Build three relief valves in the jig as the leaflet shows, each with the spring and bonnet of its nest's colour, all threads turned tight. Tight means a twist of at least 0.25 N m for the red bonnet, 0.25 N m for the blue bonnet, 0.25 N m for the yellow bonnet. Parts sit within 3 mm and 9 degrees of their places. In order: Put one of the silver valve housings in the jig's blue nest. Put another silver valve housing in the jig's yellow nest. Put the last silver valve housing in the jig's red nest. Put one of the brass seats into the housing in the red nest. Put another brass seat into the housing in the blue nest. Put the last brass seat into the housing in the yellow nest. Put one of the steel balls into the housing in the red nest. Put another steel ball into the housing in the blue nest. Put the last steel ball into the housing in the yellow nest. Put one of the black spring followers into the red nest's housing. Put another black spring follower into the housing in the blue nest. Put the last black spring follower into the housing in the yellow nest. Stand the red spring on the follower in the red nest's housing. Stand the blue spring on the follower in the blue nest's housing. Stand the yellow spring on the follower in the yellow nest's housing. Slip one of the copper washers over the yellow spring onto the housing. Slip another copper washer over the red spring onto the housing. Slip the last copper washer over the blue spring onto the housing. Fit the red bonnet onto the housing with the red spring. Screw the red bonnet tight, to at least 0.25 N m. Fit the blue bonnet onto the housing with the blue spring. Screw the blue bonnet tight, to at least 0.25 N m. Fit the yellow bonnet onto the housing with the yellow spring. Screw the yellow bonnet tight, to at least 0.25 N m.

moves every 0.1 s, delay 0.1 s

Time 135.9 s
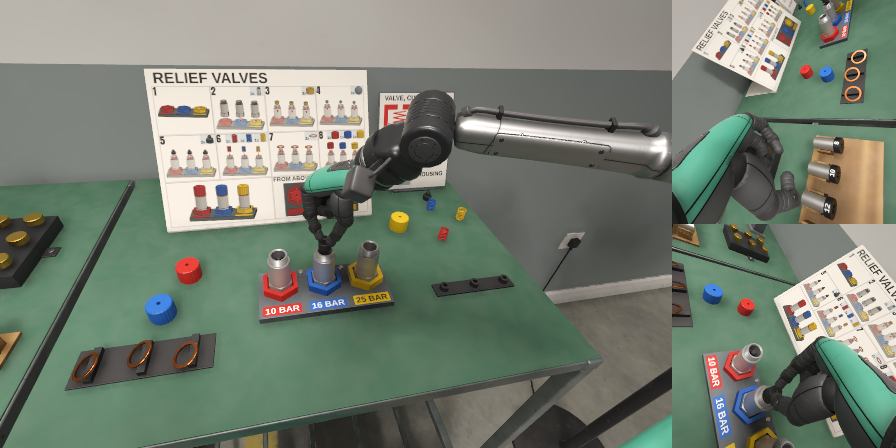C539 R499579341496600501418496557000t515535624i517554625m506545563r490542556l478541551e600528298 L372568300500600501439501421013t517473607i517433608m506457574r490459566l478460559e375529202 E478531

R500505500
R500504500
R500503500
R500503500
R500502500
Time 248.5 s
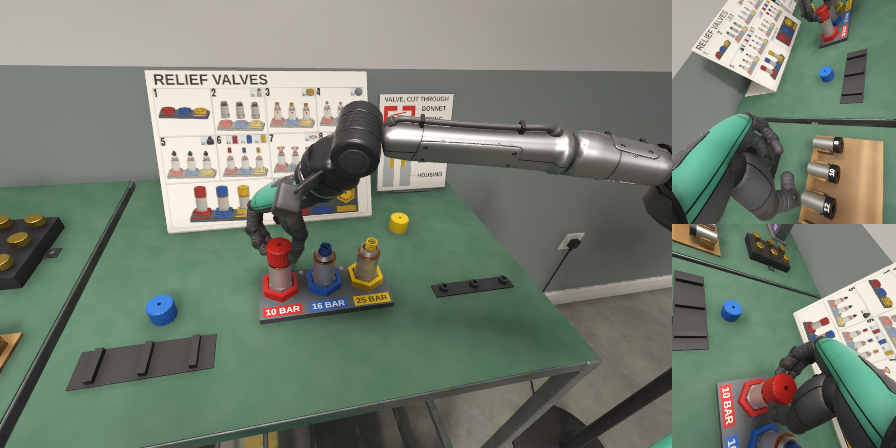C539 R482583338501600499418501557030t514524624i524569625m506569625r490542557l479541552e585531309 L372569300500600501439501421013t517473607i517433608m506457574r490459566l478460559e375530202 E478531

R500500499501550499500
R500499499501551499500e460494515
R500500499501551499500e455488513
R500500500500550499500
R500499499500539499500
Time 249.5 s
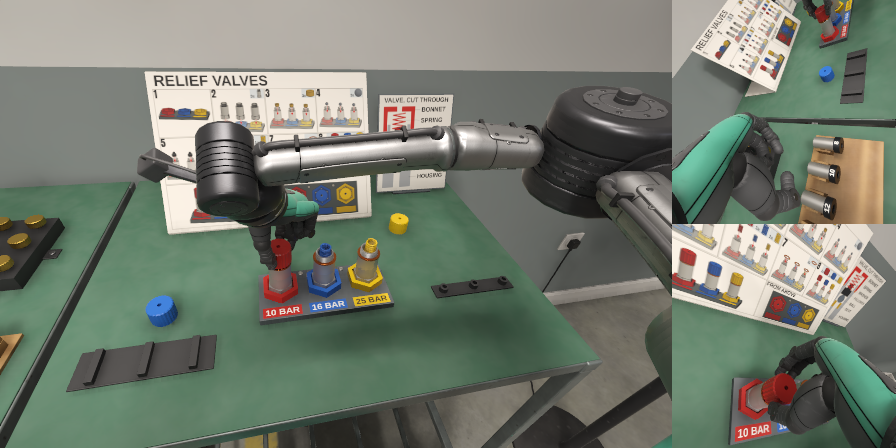C539 R482584338500600500532500595030t514524624i524569625m506569625r490542556l478541551e558529317 L372569300500600501439501421013t517473607i517433608m506457574r490459566l478460559e375530202 E478531

Rt502516496i499491498m500492497r500501499
R500498500t501505499i500497499m500497499r500501500
Rt500499500i500501500m500501500r500499500
R500498500500497500500t500499500r500499500
R500499499499479500500t500499500i499502500m500502500e519494497
R501500499499460500500t500498500i500502500m500502500
R501499500500452500500t500497500i500503500m500504500
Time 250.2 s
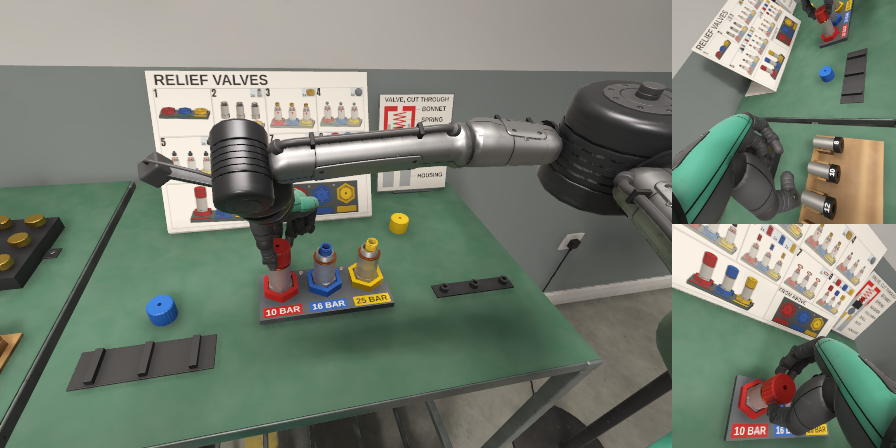C539 R482583337500600499511501599035t515521624i524571625m506571626r490542556l478541551e562528317 L372569300500600501439501421013t517473607i517433608m506457574r490459566l478460559e375529202 E478531

R501499500500450500500
R501500500499450500500t500499500i500502500r500500501l500499501e539504486
R501500500499450501500r500499504l500499504
R500500501499451501500l500499503
R500500501499453501500r500499506l501499506
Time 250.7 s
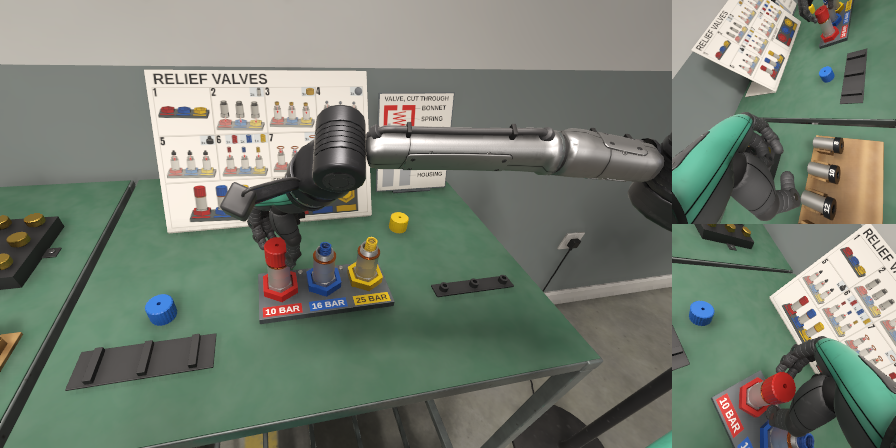C539 R482583337501600499427502568040t514519624i524574625m506575626r490541559l478540554e582530310 L372569300500600501439501421013t517473607i517433608m506457574r490459566l478460559e375529202 E478531

R500500501499454501500l501499504
R500500501499455501500r500500504l501500504
R499500501499454501500r500500502e487508507
R499500501500451501500r500500502
R499499501500450501500
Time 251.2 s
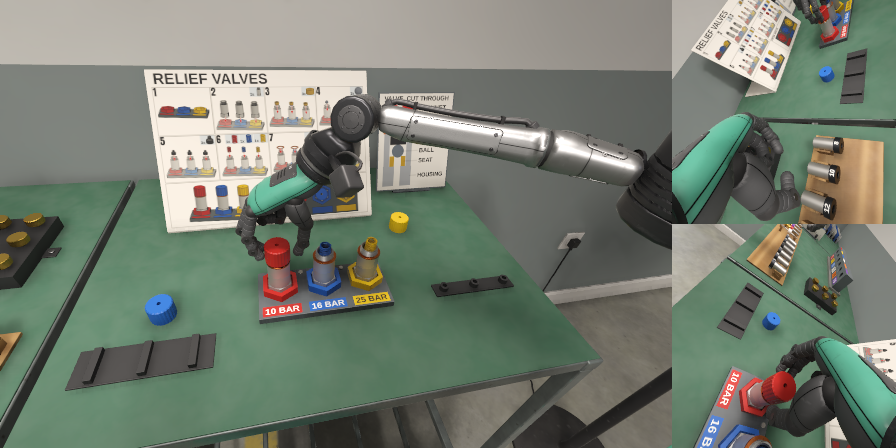C539 R482583338501600499401501488040t514519624i524574625m506575626r490540565l479539559e582534311 L372569300500600501439501421013t517473607i517433608m506457574r490459566l478460559e375529202 E478531

R499499500499450500500
R499500500500450500500e455503513
R499500500500449500500
R500499499500449500500
R500500499500450499500e451496503
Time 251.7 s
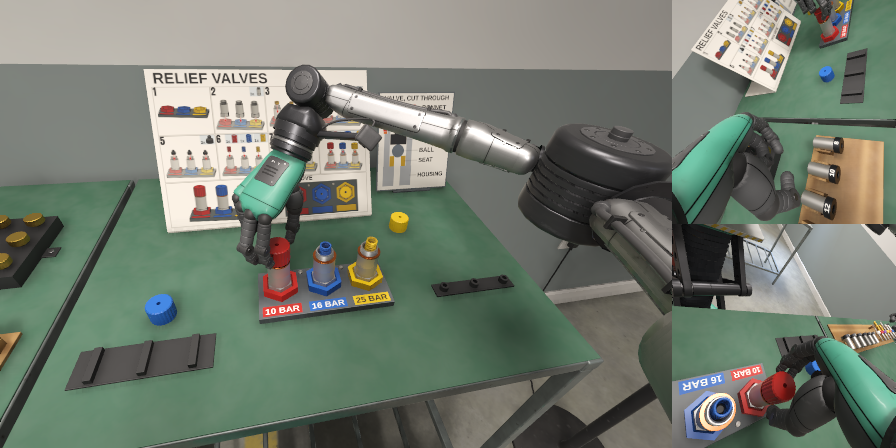C539 R482583338500600500452500413040t514519624i524574625m506575626r490540566l479539560e561538317 L372569300500600501439501421013t517473607i517433608m506457574r490459566l478460559e375529202 E478531

R500500500500463499500
hold
R501500500501496499500
hold
Ri500499500m500499500
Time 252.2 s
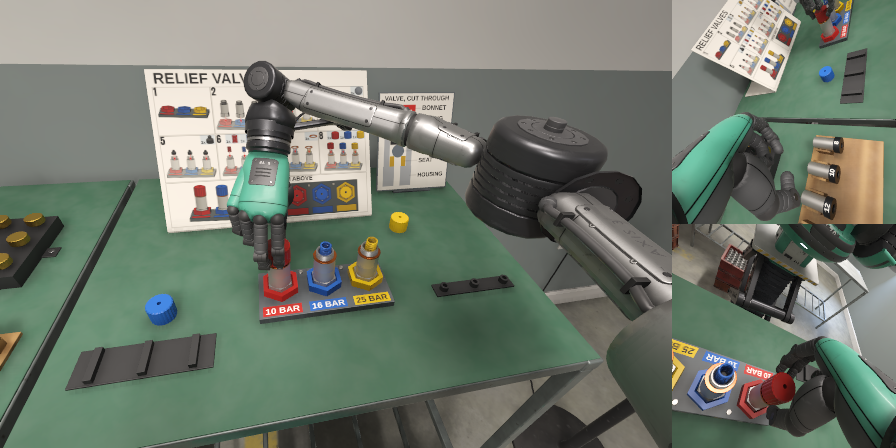C539 R481583338501600500493500400040t514519624i524574625m506575626r490540566l479539560e547537318 L372569300500600501439501421013t517473607i517433608m506457574r490459566l478460559e375529202 E478531

Rt501505500i500495500m500495500
R500501500
Ri500495500m500495500
Rt500499500i499499500m500499500
Rt500508498i499496499m500496498r500500499l500500499
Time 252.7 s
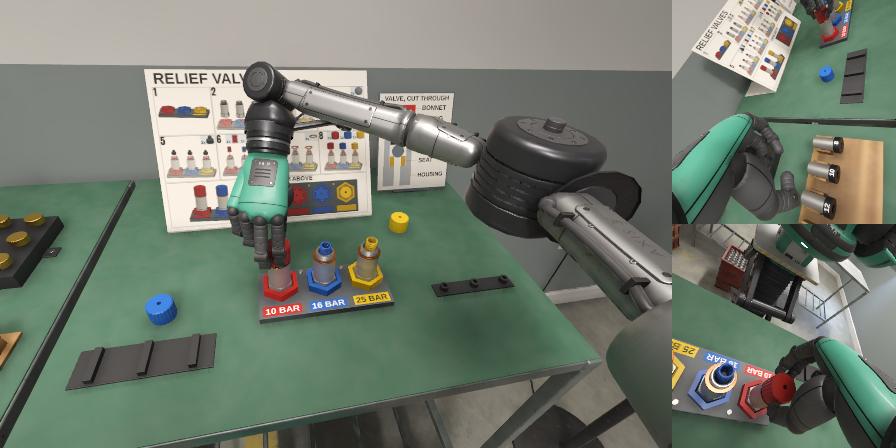C539 R481583338501600500493500400033t515522624i524570626m506571626r490540566l479539560e547537318 L372569300500600501439501421013t517473607i517433608m506457574r490459566l478460559e375529202 E478531

Rt501517496i499492498m500492497r500500497l500500497
R500501500500513500500t502521494i499490497m500490496
R500500500500534500500t502520495r500500497l501500497
R501500500501546500500i498489498m500489497r500500497e546501497
R502500500501550500500l501501498
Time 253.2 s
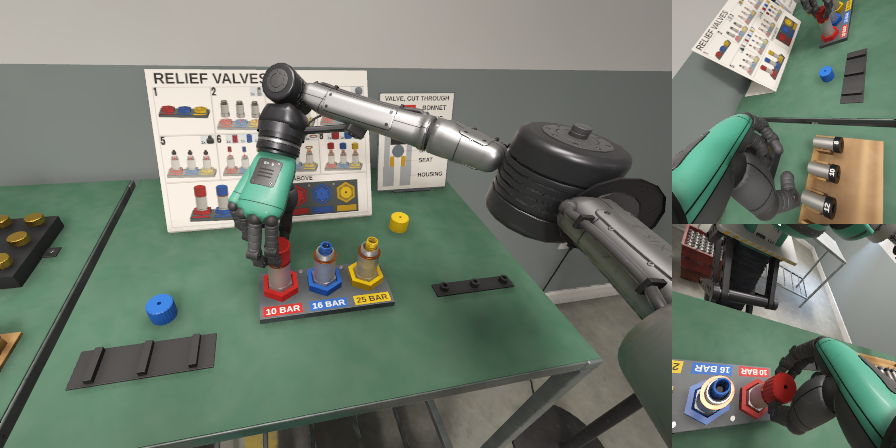C539 R482583338501600500461501408030t515524624i524569625m506570625r490540562l479539556e553538318 L372569300500600501439501421013t517473607i517433608m506457574r490459566l478460559e375529202 E478531

R501500500500550500500t502520495r500500497l500500498
R501500500500550501500e546495488
R501501500501550501500r500501497l500500498
R501501500501550500500
R501501500500549500500
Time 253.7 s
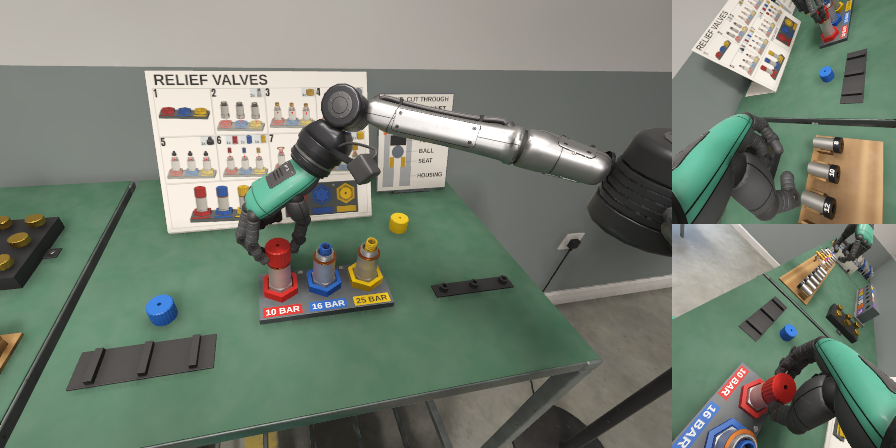C539 R482583338501600499403501477030t514524624i524569626m506570625r490540558l479540553e577536313 L372569300500600501439501421013t517473607i517433608m506457574r490459566l478460559e375530202 E478531

R501501500501546500500r500501499l500501498e518486491
R501501499501544500500
R501501499501545500500e501496499
R501500499500546500500r499501499l500501499
R501500499500548500500
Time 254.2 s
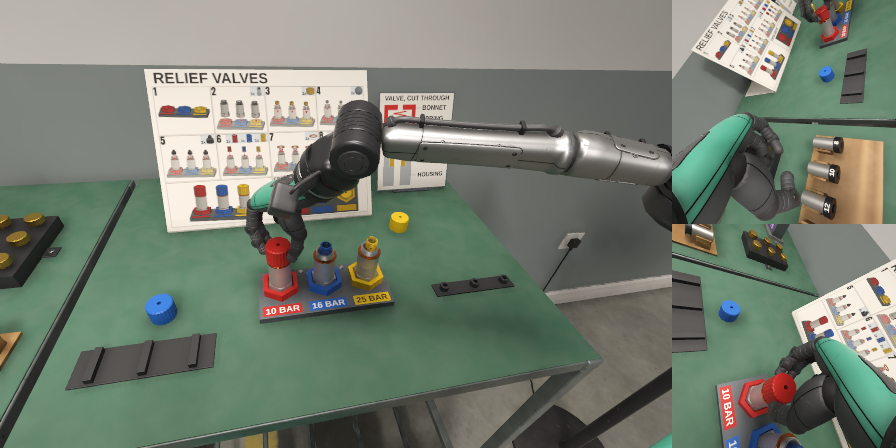C539 R482583338500600499419501559030t514524624i524569626m506570625r490542557l478541551e586531309 L372569300500600501439501421013t517473607i517433608m506457574r490459566l478460559e375530202 E478531

R500500500501550499500
R500500500501551499500
R500500499500551499500e457495514
R500500499500550499500e453493512
R500500499500545499500t504520495r500501500
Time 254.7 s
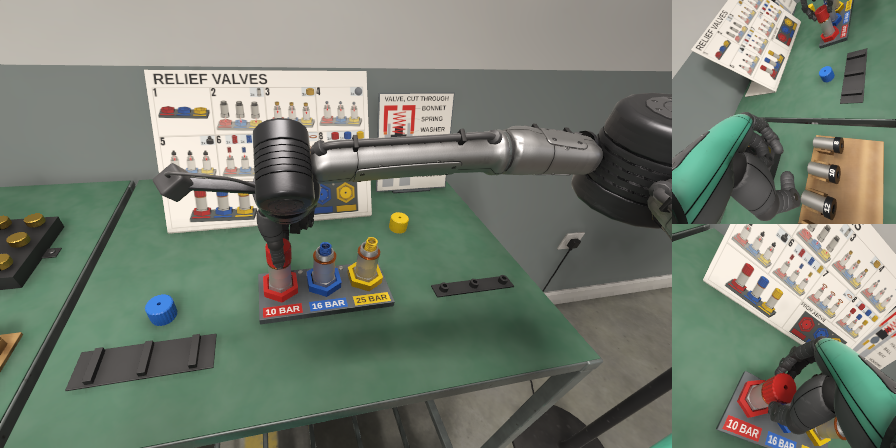C539 R482583337499600499499501600030t514524624i524569626m506570625r490542556l478542551e571530315 L372569300500600501439501421013t517473607i517433608m506457574r490459566l478460559e375530202 E478531

R500500499500528499500e471497504
hold
R501500499500501499500
hold
Rt501514497i499492498m500493498
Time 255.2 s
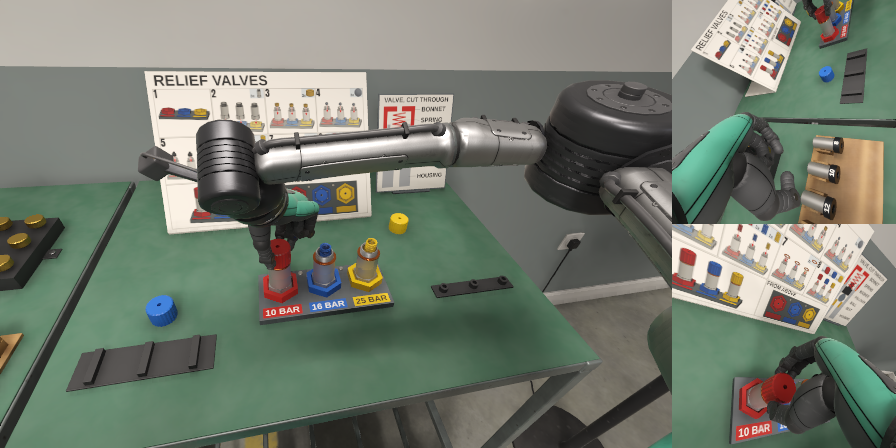C539 R482584338499600500532501595030t516524624i524570626m506570625r490543556l478542550e559528317 L372569300500600501439501421013t517473607i517433608m506457574r490459566l478460559e375530202 E478531

R500499500t500504499i500498499m500498499
Rt500499500i500501500m500501500
Rt500499500i500501500m500501500
R500499499500495500500t500498500i500502500m500502500
R500499500500477500500t500498500i500502500m500502500
R501500500500460500500t500497500i499504500m500504500
R502500500500452500500m500503500
